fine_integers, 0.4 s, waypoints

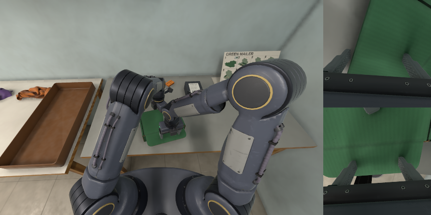R 346 -47 97, 0 -1 -100, 27 -96 1, 88. L 490 11 87, -11 -6 -99, -83 -54 13, 109. Base. Head 0 52. Camera 48 0 721, 61 0 -79, 0 -100 0
34561,-4651,9659,31053,4288,-41,8761,49028,1070,8660,26690,-14479,-1109,10947,0,0,0,11,9087

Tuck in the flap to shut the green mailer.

32840,-5035,9168,31140,4301,-37,8761,49102,1154,8294,26725,-14554,-1047,11000,1,-2,-2,10,9075
